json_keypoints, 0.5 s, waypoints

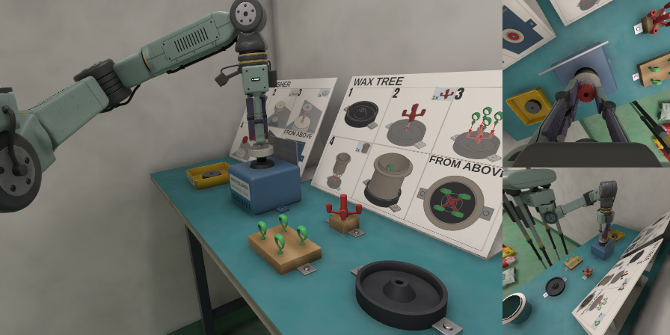R 721 6 167, -1 0 -100, -58 -82 0, 27. Camera 267 -550 305, 58 76 -29, 77 -62 -10
{"arm": {"points": [721.6, 5.7, 287.0, 734.6, 25.4, 167.0, 707.1, -13.2, 167.0]}}

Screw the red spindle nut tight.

{"arm": {"points": [721.6, 5.5, 287.1, 738.9, 31.4, 167.1, 702.8, -19.5, 167.1]}}
